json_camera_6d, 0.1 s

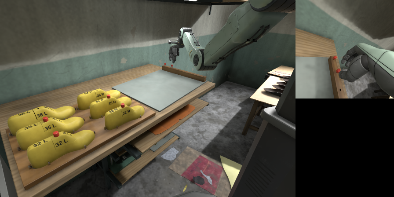R 199 -307 1250, -4 80 59, -15 -59 79, 28, tips 20 32 149, 31 79 150, 8 79 150, -13 48 79. Base. Camera 444, 2 -88 -48
{"arm": {"position": [0.199, -0.307, 1.250], "rotation": [-0.988, 0.057, -0.142, -0.148, -0.591, 0.793], "gripper": 0.028, "thumb": [0.020, 0.032, 0.149], "index": [0.031, 0.079, 0.150], "middle": [0.008, 0.079, 0.150], "ring": [-0.013, 0.048, 0.079]}, "base": [0.000, 0.000, 0.000]}

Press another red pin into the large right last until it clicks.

{"arm": {"position": [0.198, -0.302, 1.254], "rotation": [-0.988, 0.060, -0.139, -0.147, -0.600, 0.786], "gripper": 0.028, "thumb": [0.019, 0.032, 0.149], "index": [0.031, 0.079, 0.150], "middle": [0.008, 0.079, 0.150], "ring": [-0.013, 0.049, 0.079]}, "base": [0.000, 0.000, 0.000]}
